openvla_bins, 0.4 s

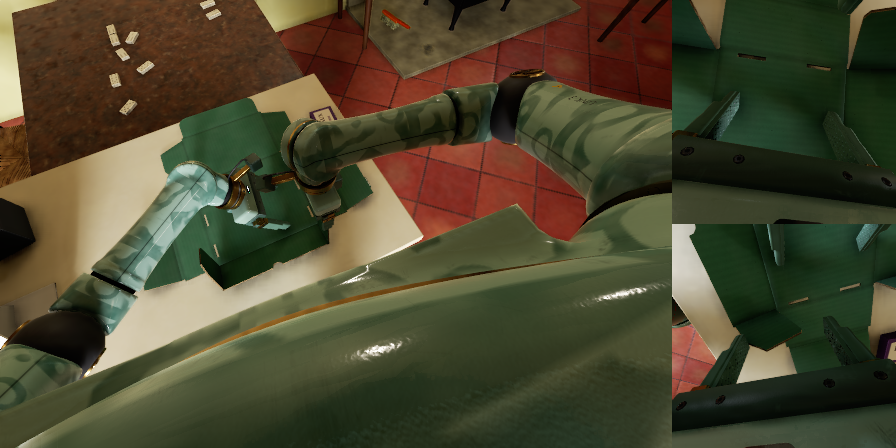R -39 -40 600, -4 31 95, -42 -87 26, 88. L -139 -45 681, 55 13 83, 35 87 -36, 99. Base. Camera 628, 0 -39 -92

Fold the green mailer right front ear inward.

125 122 128 129 126 127 203 128 128 128 128 128 128 231 128 128 128
